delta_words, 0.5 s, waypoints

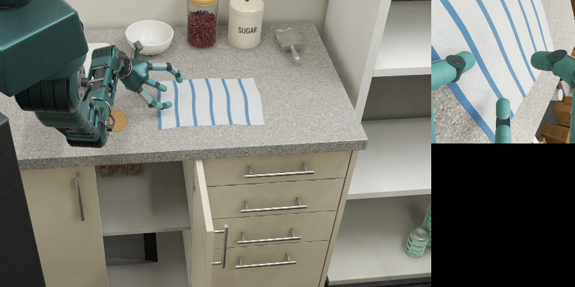R -87 1076 1441, 79 58 19, 48 -41 -78, 68, tips 0 -42 153, 36 21 152, -36 21 152. Camera 2040, 3 66 75, 100 -4 0

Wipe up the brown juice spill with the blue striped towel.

R right 1 down 26 tipaway 0 open 1t500500500i500501501m500500501
